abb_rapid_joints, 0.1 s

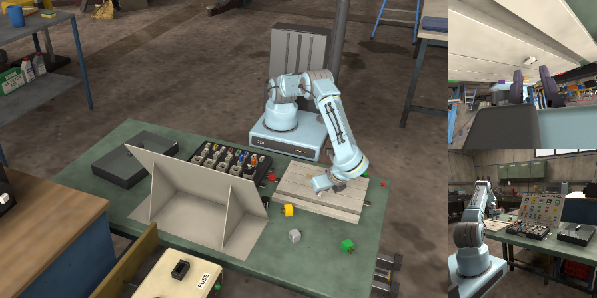R joints -34 57 1 60 -43 112 -46, 548 311 48, -33 -35 -88, 72 -70 1, 26. Torso joints 488. Base. Camera 1688 454 941, -76 -34 -56, -41 91 -1
MoveAbsJ [-33.8,56.8,1.4,59.5,-43.4,112.1,-46.1], vmax, fine, tool0;
g_MoveTo 25.8;
Set_torso [488.4];
Set_base [0.0,0.0,0.0];

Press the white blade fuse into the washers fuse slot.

MoveAbsJ [-36.0,59.0,0.3,56.2,-50.8,119.3,-56.4], vmax, fine, tool0;
Set_base [0.0,-0.1,0.0];
